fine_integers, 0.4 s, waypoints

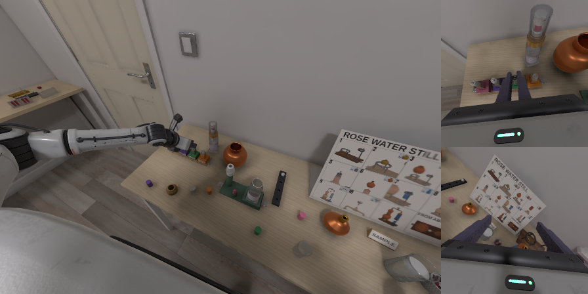R 334 -515 1056, 84 1 -55, 28 -87 41, 128. L 585 330 830, 65 -7 -76, -10 -99 0, 14. Base. Head 20 46. Camera 144 26 1342, 66 23 -71, 33 -94 0
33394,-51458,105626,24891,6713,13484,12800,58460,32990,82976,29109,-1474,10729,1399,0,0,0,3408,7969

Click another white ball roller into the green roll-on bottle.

33569,-51370,105643,24899,6727,13450,12800,58421,33021,82493,29247,-1449,10357,0,4,-5,-4,3403,7970
